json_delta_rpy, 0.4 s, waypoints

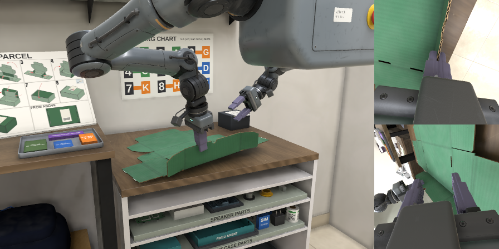R 523 -205 138, -4 85 -52, 4 -52 -85, 50. L 360 56 86, 13 -21 -97, -99 -6 -12, 2. Base. Camera -470 575 414, 84 -47 -25, -49 -87 -1

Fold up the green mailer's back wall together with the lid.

{"right": {"position": {"x": -1.6, "y": -33.5, "z": -10.0}, "rotation": {"roll": 12.5, "pitch": 6.8, "yaw": -2.2}}, "left": {"position": {"x": -20.4, "y": -5.7, "z": 30.0}, "rotation": {"roll": -5.9, "pitch": 0.6, "yaw": -6.7}, "grip": 0.00}, "base": {"forward": 0.0, "left": 0.2, "turn_left": 0.0}}
